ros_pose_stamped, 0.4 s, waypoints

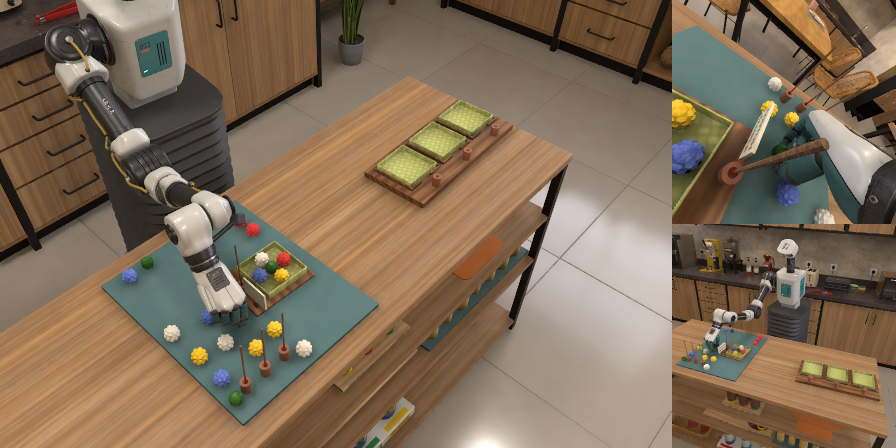R 715 -211 33, 0 0 -100, 100 -1 0, 10, tips 15 29 124, 15 65 125, 6 43 69, -9 40 61, -21 39 55. Base. Camera 1457 -553 1095, -54 45 -71, 64 77 0
pose: {position: {x: 0.7153, y: -0.2105, z: 0.0331}, orientation: {x: 0.712, y: 0.702, z: -0.001, w: 0.002}}
gripper: {position: 0.0097}
thumb: {thumb_x: 0.0151, thumb_y: 0.0295, thumb_z: 0.1237}
index: {index_x: 0.0153, index_y: 0.0648, index_z: 0.1250}
middle: {middle_x: 0.0065, middle_y: 0.0434, middle_z: 0.0690}
ring: {ring_x: -0.0095, ring_y: 0.0399, ring_z: 0.0612}
little: {little_x: -0.0205, little_y: 0.0389, little_z: 0.0552}
base: {forward: 0.0000, left: 0.0000, turn_left: 0.000}

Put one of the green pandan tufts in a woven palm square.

pose: {position: {x: 0.7146, y: -0.2106, z: 0.0917}, orientation: {x: 0.712, y: 0.702, z: -0.001, w: 0.001}}
gripper: {position: 0.0000}
thumb: {thumb_x: 0.0157, thumb_y: 0.0350, thumb_z: 0.1225}
index: {index_x: 0.0159, index_y: 0.0599, index_z: 0.1238}
middle: {middle_x: 0.0065, middle_y: 0.0434, middle_z: 0.0655}
ring: {ring_x: -0.0095, ring_y: 0.0409, ring_z: 0.0588}
little: {little_x: -0.0208, little_y: 0.0395, little_z: 0.0536}
base: {forward: -0.0001, left: 0.0002, turn_left: 0.000}
